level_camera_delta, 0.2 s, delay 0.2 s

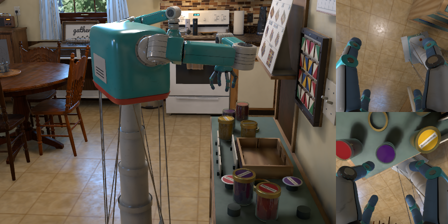R 249 465 1716, 0 100 0, -98 0 -20, 82, tips 0 -48 123, 47 0 123, 0 47 123, -48 0 123. L 26 369 2133, 0 100 0, 83 0 -55, 126, tips 0 73 123, 73 0 123, 0 -73 123, -73 0 123. Base. Camera 687, -1 32 95, 100 2 0

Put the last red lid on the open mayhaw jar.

R502503475500496500499t500501500i499500500m500501500r501500500 L499500500
